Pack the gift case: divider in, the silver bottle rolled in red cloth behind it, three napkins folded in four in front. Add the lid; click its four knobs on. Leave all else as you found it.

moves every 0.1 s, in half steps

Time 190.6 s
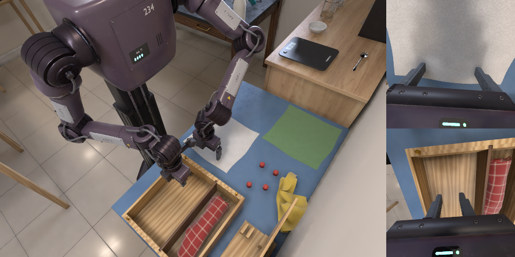C553 R467695338501600500575500434036e384651373 L492726383500600500575500434107e537629439

L469504465
L473502470
L476504477
L483504485
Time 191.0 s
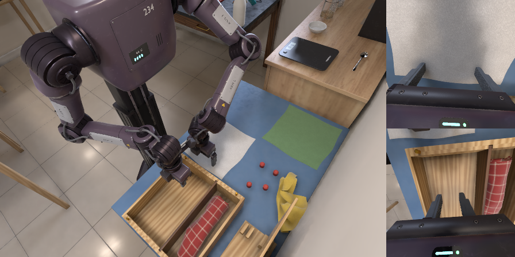C553 R467695338501600500575500434036e384651373 L487726377500600500575500434107e533631432

L488504492
hold
hold
hold
R499498507 L499496503500500500497
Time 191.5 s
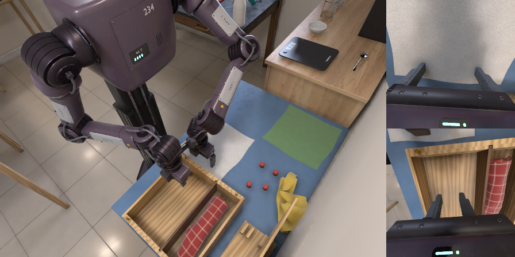C553 R467695338501600500575500434036e384651373 L486725376500600500575500434107e532632431

R500498515 L500488504500500500490
R500498526 L502478510
R500500539 L506470521500500500483
R500502554 L512474540
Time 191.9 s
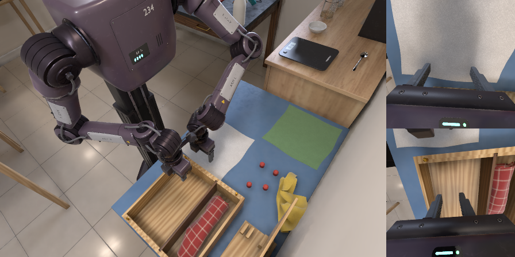C553 R467695344501600500575500434036e382650371 L487720379500600500575500434086e534631433

R503502566 L516482556500500500486
R503502572 L519488568
R502504575 L521492573500500500486
R502504575 L524492575
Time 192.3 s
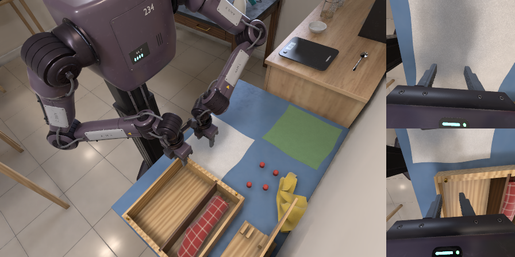C553 R468696358501600500575499434036e378648365 L491718392500600500575500434059e540628446

R502504575 L523492573500500500486
R503506576 L521494573e521468567
R502508575 L520494572500500500492
R502514568 L520494565
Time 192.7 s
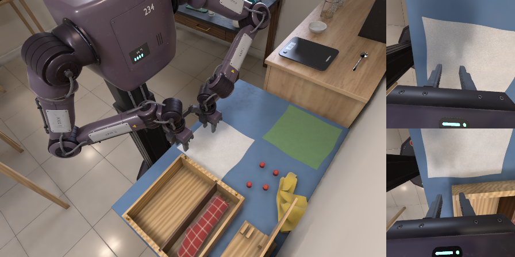C553 R469697375501600499575499434036e380648357 L497717409500600500575500434037e544621462

R502526564 L514498561
R502542558501500502500 L508504553
R501552549 L505508543
R499556541 L502510538
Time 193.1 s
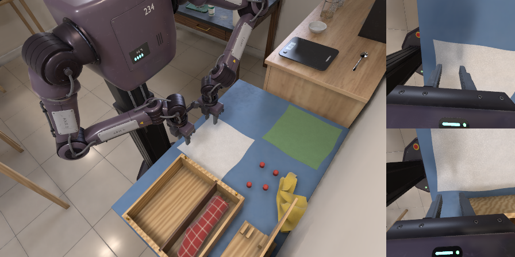C553 R469708389499600499575500434036e385650356 L499718422499600500575500434037e545615474

R499556535 L500512532
R497552525 L499516520
R496548512 L499522509
R497544503 L499522503
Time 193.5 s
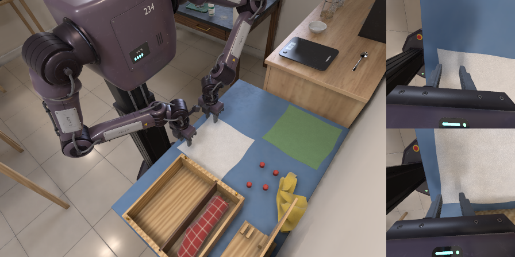C553 R470719393499600499575500434036e387651359 L500722425499600500575500434037e544614478

R498540501 L498522501
R497528499 L496516501
R497516499 L498510501
R498508501
